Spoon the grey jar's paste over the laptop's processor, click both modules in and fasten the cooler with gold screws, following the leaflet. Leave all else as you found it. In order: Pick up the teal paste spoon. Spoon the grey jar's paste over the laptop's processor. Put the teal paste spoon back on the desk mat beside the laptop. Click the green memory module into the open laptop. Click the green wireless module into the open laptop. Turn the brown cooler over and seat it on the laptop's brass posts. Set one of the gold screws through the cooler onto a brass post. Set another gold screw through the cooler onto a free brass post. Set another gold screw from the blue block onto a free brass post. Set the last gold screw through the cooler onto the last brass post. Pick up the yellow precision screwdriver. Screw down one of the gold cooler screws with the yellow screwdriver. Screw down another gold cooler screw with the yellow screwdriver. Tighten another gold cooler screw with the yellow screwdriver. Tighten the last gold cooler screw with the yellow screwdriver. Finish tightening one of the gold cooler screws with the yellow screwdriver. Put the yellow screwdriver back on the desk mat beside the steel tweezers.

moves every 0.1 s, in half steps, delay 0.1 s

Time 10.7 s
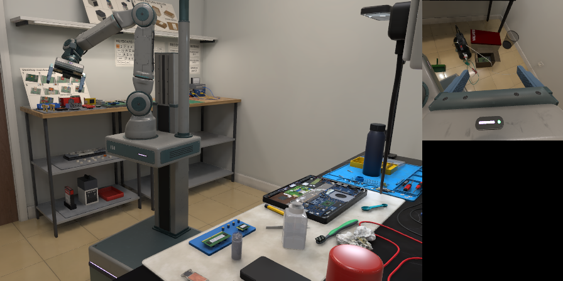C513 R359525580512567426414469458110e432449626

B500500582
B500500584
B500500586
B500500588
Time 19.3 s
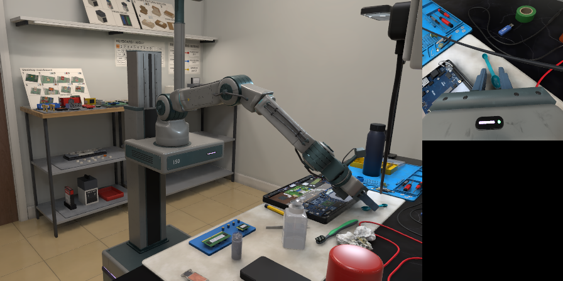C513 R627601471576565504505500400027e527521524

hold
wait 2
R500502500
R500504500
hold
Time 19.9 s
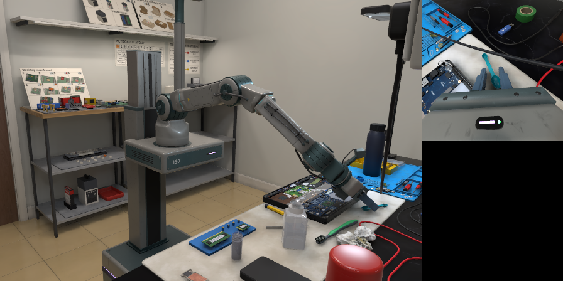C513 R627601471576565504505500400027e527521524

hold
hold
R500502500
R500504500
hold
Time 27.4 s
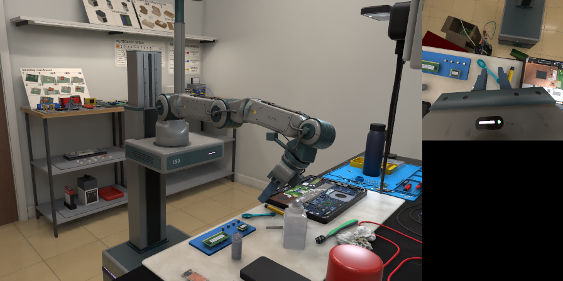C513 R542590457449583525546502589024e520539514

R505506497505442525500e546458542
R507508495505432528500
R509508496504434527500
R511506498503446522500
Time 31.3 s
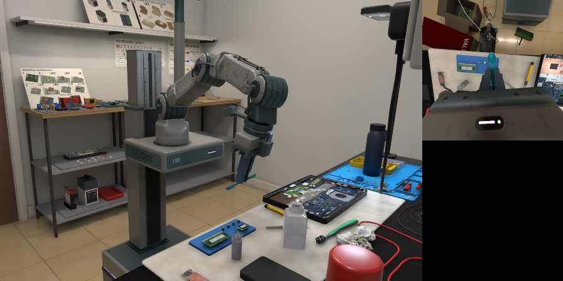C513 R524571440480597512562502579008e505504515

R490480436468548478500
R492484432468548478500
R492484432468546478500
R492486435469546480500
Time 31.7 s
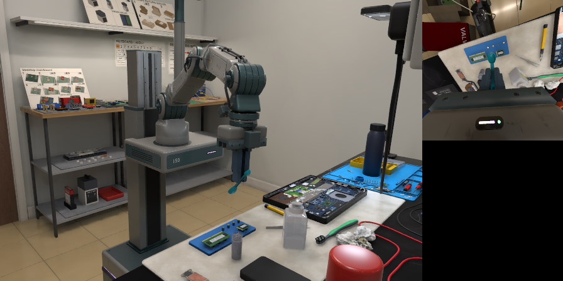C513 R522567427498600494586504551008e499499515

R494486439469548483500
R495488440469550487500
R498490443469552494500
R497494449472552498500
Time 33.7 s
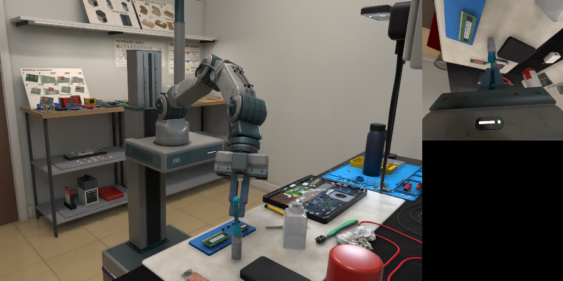C513 R518578403487586451597500475008e509507516

hold
hold
R500488500
R500468500
R500436500500498500500
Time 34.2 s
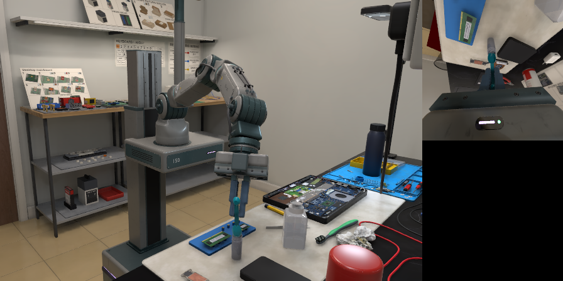C513 R518577403487587452597500475008e509507516

R503420508502500499500
R518424529509506496500
R536446556517514493500
R552468579523518491500
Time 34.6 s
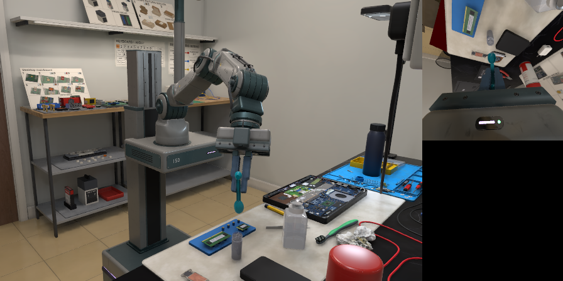C513 R520563405488588454597499474008e508501518

R560484595528522488500
R566492600530522487500
R568498599530522487500
R570506595531524488500
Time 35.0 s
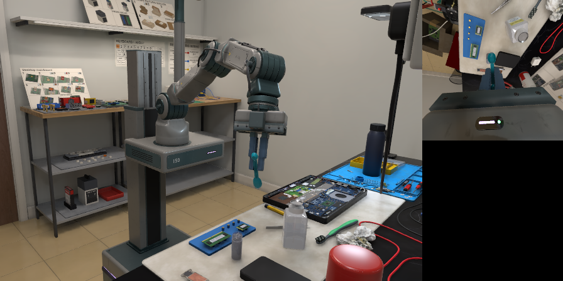C513 R532558423490595472591498460008e512495524

R574514587531524486500
R580526578529524482500e525514507
R581536573526524482500
R587548566525524480500
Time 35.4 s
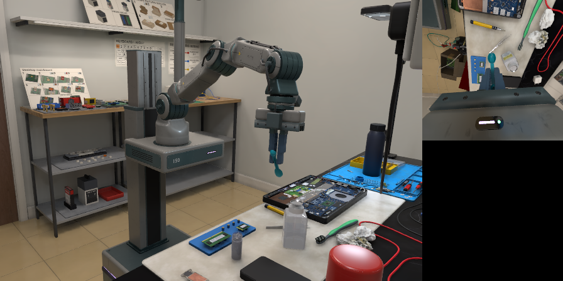C513 R547560442497600493583499444008e516495527

R589556555524524479500
R589560548522524480500
R588564546522524480500
R584566544520522479500
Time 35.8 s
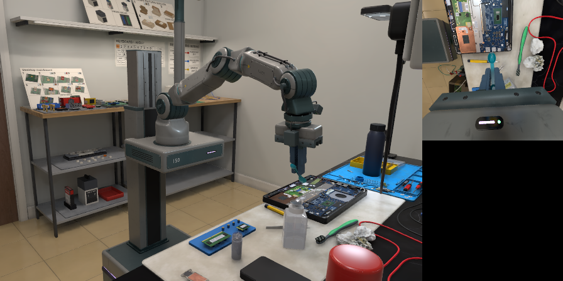C513 R563570453509599508573499432008e521501527

R575568538516518481500
R553568531510510490500
R532562522
R513536513
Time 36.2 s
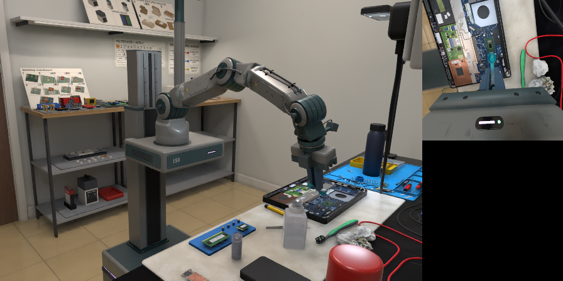C513 R581586462524595519562501421008e524509526

R503512505
hold
hold
R497508502500502500500
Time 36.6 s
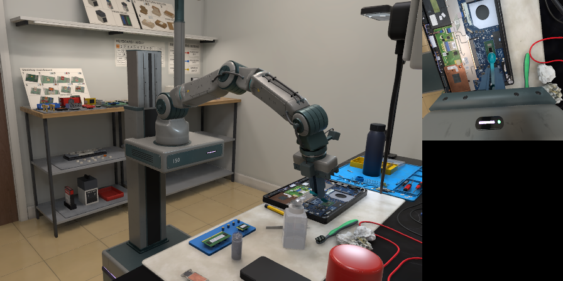C513 R583590464524595519562500421008e526510526

R496516505
R500514507499502498500
R506506508
R508500509
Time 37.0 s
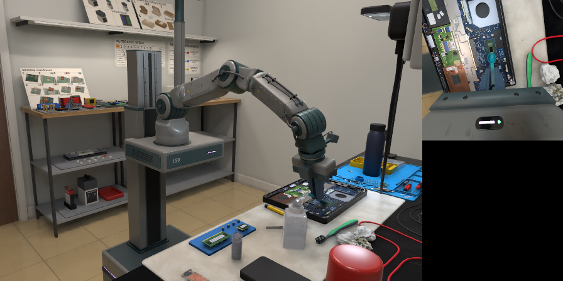C513 R582593465525595519561500421008e526510527

R510502508
R508502509
R508502509
R510502510
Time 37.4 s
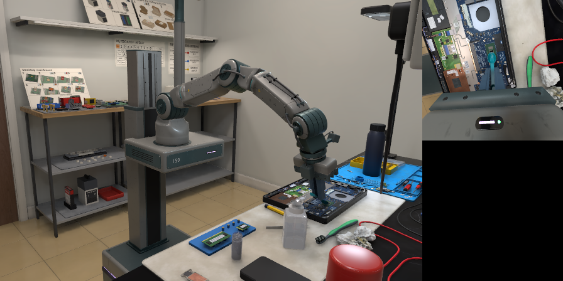C513 R584593466525595518561499420008e527509528

R511502512
R510502510
R510502510
R510502510
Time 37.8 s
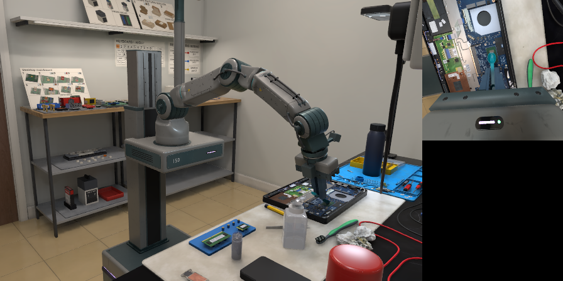C513 R586593468525595518560499420008e528508529

R510502510
R510502508
R509502503
R508502497
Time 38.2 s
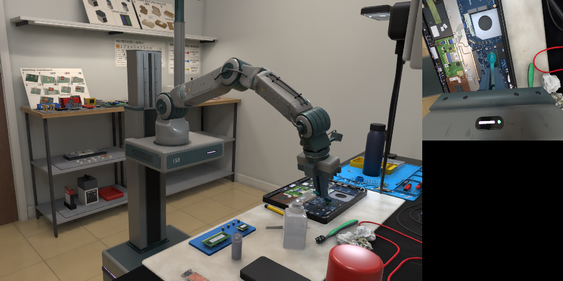C513 R588593470525595518561500420008e529508530

R502502492
R495502489
R492502488
R490502490
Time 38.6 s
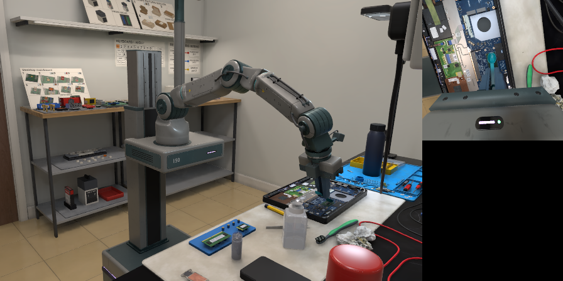C513 R589593470525595519561500421008e529510529

R490502490
R489502488
R490500490
R490500490
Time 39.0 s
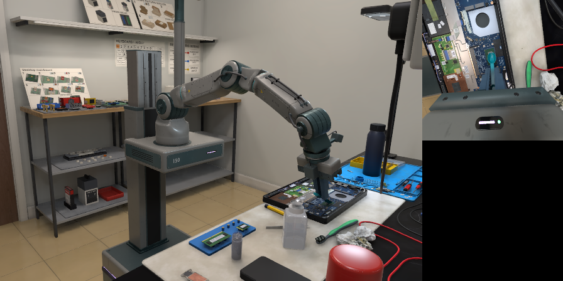C513 R587593467525595519561500421008e528510528

R490500490
R492500491
R492500491
R492500491
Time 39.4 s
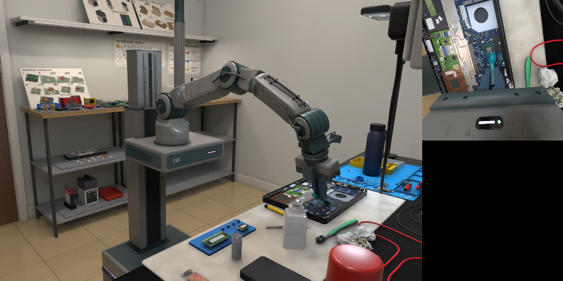C513 R585593465525595519561500420008e527511527

R492500491
R494500495
hold
hold
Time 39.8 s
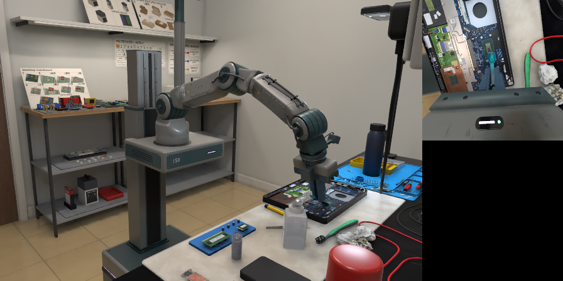C513 R583593464525595519561500420008e526511526

R494476495
R485452486
R469432475497498502500
R454428468495494506500
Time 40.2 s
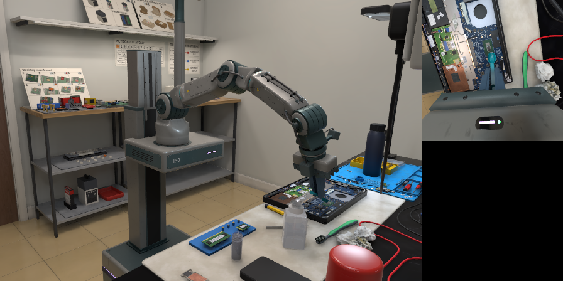C513 R582588462525595518561499420008e525509525

R439428464489486512500
R423436463482480517500
R418440462479478519500
R415442461480478521500
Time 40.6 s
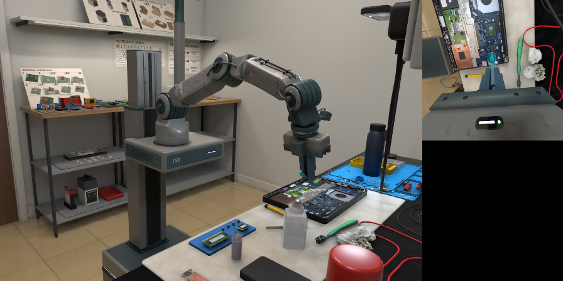C513 R570574455516598512568498426008e520503525

R416448456479478522500
R419454449478476520500
R422460442478476520500
R424470436476478519500
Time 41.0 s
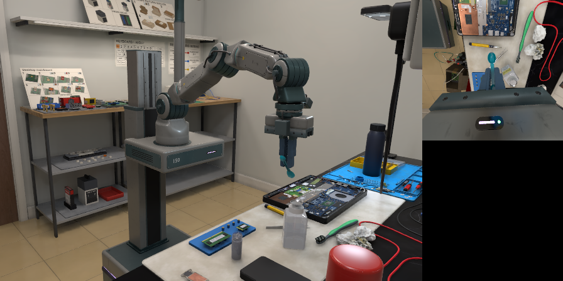C513 R552562446501600498579498439008e517496527

R430482429474480515500
R432488423473478514500e490500492
R434494414472478512500
R438502409472478512500
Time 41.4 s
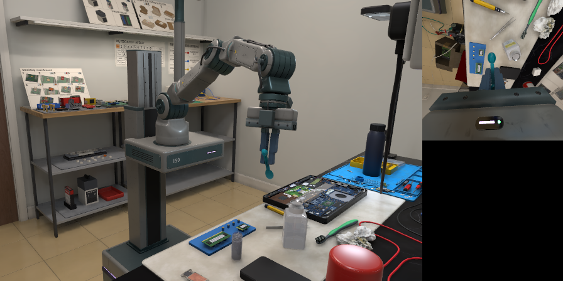C513 R537558431491598480588499453008e514494526

R439506408472480512500
R442510409474480511500
R450524420475482510500
R460540438481486508500
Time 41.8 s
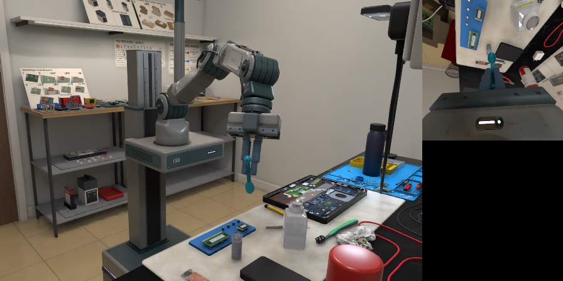C513 R524559412488591461595499468008e509498520

R478554464489492505500
R494556487
R502538499
R501514502
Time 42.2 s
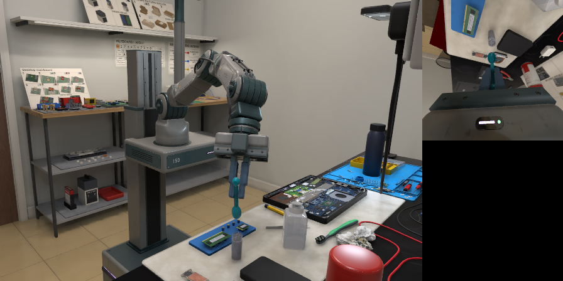C513 R518569403487587452597500475008e508503517

hold
hold
hold
R501516497499498498500
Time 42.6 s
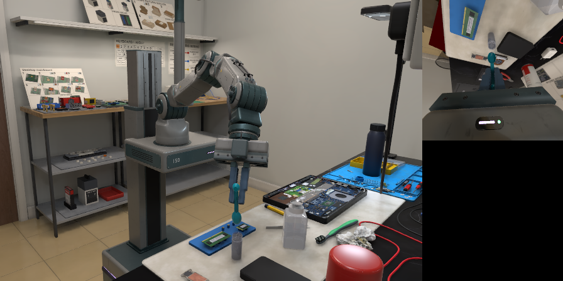C513 R518570403487587452597500475008e509504517

R502532496
R502534496
R501522497
R500516500
